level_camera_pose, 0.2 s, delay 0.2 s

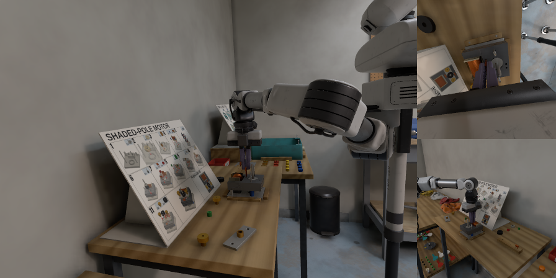R 115 209 798, 0 100 0, 95 0 -31, 5. Base. Camera 304, -1 13 99, 100 7 0
R529552450500600500595500469005 B500500500

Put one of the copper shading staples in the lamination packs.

R529557450500600500595500469000
